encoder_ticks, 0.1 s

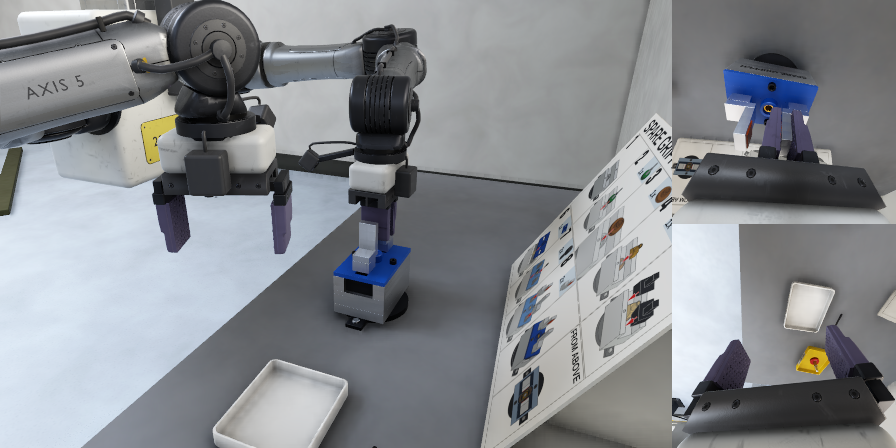R joints 95 68 -82 119 98 -100 121, 431 -340 195, 0 0 -100, 94 34 0, 94. L joints 95 2 -97 82 96 -84 78, 503 -97 113, 0 1 -100, 3 100 1, 11. Torso joints 281. Base. Camera 701 -684 390, -38 83 -40, 91 40 -2
3131,2825,1110,3401,3159,911,3427,94,3126,2068,947,2981,3137,1087,2934,11,281,0,0,2048

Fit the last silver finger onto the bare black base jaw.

3133,2826,1111,3402,3162,909,3428,94,3108,2069,934,2981,3121,1103,2934,0,279,0,0,2048
